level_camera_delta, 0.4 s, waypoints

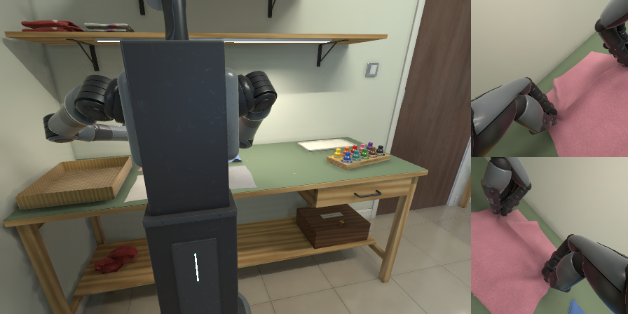R -322 453 1236, -1 100 4, -43 -4 90, 0, tips 14 37 122, 23 42 122, 6 47 125, -13 48 121. L -500 452 1218, 2 100 0, 9 0 -100, 0, tips 15 -35 123, 24 -48 124, 6 -47 124, -13 -48 121. Base. Camera 489, -1 36 93, 100 2 0

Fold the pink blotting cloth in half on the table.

R500497499t506523490i499490494m500492495r500500500 L500498501t504472488i499517493m500507495r500500500 B500500500
